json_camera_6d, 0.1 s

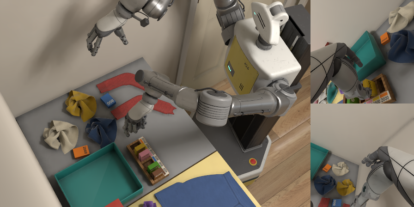R -162 -201 1312, -6 52 85, -94 26 -22, 104, tips 9 -10 133, 25 112 135, 7 113 135, -11 113 131. L -84 110 1542, -2 75 66, 75 -42 51, 39, tips 12 -12 134, 16 -89 135, 7 -47 80, -11 -43 71. Base. Camera 1504, 6 -52 -85
{"right": {"position": [-0.162, -0.201, 1.312], "rotation": [0.341, 0.811, -0.475, -0.938, 0.263, -0.224], "gripper": 0.104, "thumb": [0.009, -0.010, 0.133], "index": [0.025, 0.112, 0.135], "middle": [0.007, 0.113, 0.135], "ring": [-0.011, 0.113, 0.131]}, "left": {"position": [-0.084, 0.110, 1.542], "rotation": [-0.658, -0.502, 0.561, 0.753, -0.421, 0.506], "gripper": 0.039, "thumb": [0.012, -0.012, 0.134], "index": [0.016, -0.089, 0.135], "middle": [0.007, -0.047, 0.080], "ring": [-0.011, -0.043, 0.071]}, "base": [0.000, 0.000, 0.000]}

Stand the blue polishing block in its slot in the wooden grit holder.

{"right": {"position": [-0.162, -0.201, 1.312], "rotation": [0.341, 0.811, -0.475, -0.938, 0.263, -0.224], "gripper": 0.104, "thumb": [0.009, -0.010, 0.133], "index": [0.025, 0.112, 0.135], "middle": [0.007, 0.113, 0.135], "ring": [-0.011, 0.113, 0.131]}, "left": {"position": [-0.102, 0.080, 1.552], "rotation": [-0.651, -0.618, 0.441, 0.751, -0.439, 0.493], "gripper": 0.039, "thumb": [0.012, -0.012, 0.134], "index": [0.016, -0.089, 0.135], "middle": [0.007, -0.047, 0.079], "ring": [-0.011, -0.043, 0.070]}, "base": [0.000, 0.000, 0.000]}
